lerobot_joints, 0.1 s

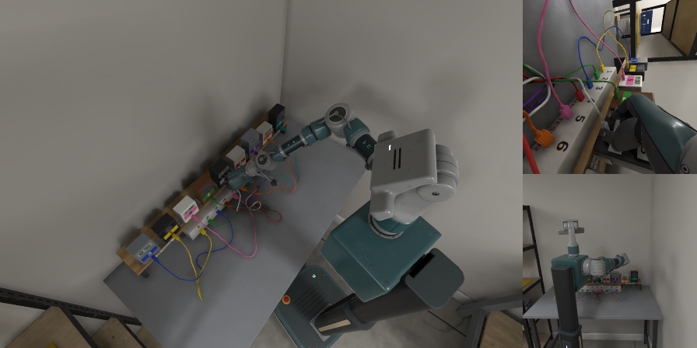R joints 86 17 -124 82 -15 -2 49, 603 115 124, 67 20 -72, -28 96 1, 0, tips 18 38 124, 16 59 125, 6 45 63, -10 43 56, -22 42 51. Torso joints 812. Base. Camera 30 368 1119, 44 -33 -83, -60 -80 0
{"j1.pos": 86.1, "j2.pos": 17.3, "j3.pos": -124.0, "j4.pos": 82.3, "j5.pos": -15.2, "j6.pos": -1.9, "j7.pos": 49.2, "grip.pos": 0, "thumb_x.pos": 18.2, "thumb_y.pos": 37.5, "thumb_z.pos": 123.6, "index_x.pos": 15.7, "index_y.pos": 58.5, "index_z.pos": 125.5, "middle_x.pos": 6.4, "middle_y.pos": 44.7, "middle_z.pos": 62.9, "ring_x.pos": -10.1, "ring_y.pos": 42.6, "ring_z.pos": 55.8, "little_x.pos": -21.8, "little_y.pos": 42.2, "little_z.pos": 51.0, "t1.pos": 812.2, "forward.pos": 0.0, "left.pos": 0.0, "turn_left.pos": 0.0}

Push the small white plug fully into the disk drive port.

{"j1.pos": 85.3, "j2.pos": 17.4, "j3.pos": -123.0, "j4.pos": 80.8, "j5.pos": -15.5, "j6.pos": -1.7, "j7.pos": 49.0, "grip.pos": 0, "thumb_x.pos": 19.2, "thumb_y.pos": 67.5, "thumb_z.pos": 109.6, "index_x.pos": 22.8, "index_y.pos": 26.0, "index_z.pos": 108.4, "middle_x.pos": 6.4, "middle_y.pos": 44.7, "middle_z.pos": 62.8, "ring_x.pos": -10.6, "ring_y.pos": 42.1, "ring_z.pos": 56.3, "little_x.pos": -22.0, "little_y.pos": 42.1, "little_z.pos": 51.5, "t1.pos": 812.2, "forward.pos": 0.2, "left.pos": 0.0, "turn_left.pos": 0.0}
